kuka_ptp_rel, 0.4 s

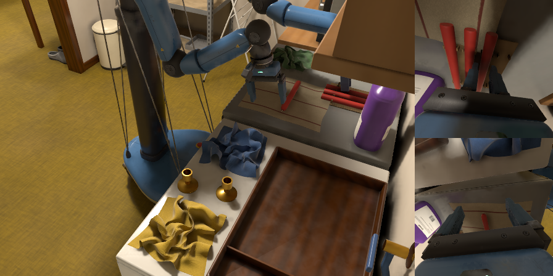R joints -5 11 116 -1 -112 -85, 517 -183 946, 26 0 -97, -97 1 -26, 94. L joints -11 46 48 -3 -79 10, 732 100 893, 25 0 -97, 2 100 0, 27. Torso joints 686. Base. Camera 757 -1108 1610, -33 66 -67, 89 45 0

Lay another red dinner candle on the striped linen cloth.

L: PTP_REL {A1 0.06, A2 0.24, A3 -3.09, A4 -0.01, A5 2.84, A6 0.07}
L: GRIP(27.1)
